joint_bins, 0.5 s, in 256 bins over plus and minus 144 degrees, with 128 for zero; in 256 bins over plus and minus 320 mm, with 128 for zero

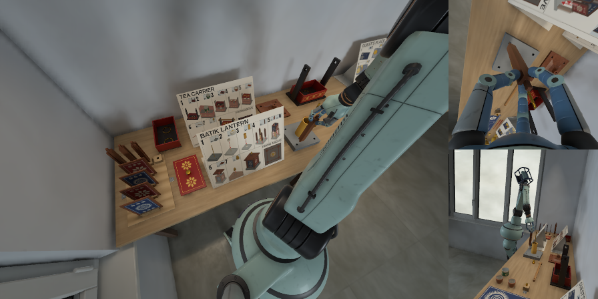R joints 71 19 112 31 42 -81, 220 -434 1047, 30 -5 -95, 93 -20 31, 19, tips 0 -15 147, 17 9 151, -16 8 150. Torso joints 311. Base. Head -32 57. Camera 28 173 1550, 46 -29 -84, -53 -85 0

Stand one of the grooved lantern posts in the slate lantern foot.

128 130 129 130 126 126 6 128 128 128 128 128 128 128 128 128 128 128 128 128 128 128
